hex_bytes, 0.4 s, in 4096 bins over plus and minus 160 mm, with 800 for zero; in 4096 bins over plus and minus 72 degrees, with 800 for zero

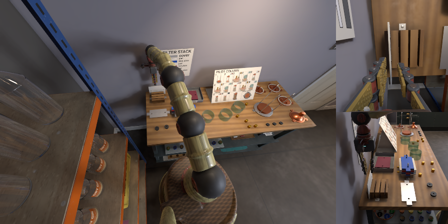R -112 753 815, 1 100 -1, 12 -2 -99, 22. Base. Camera 927, 0 83 55, 100 0 0

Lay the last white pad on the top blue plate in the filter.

7D27D77F7800800800D61800800800
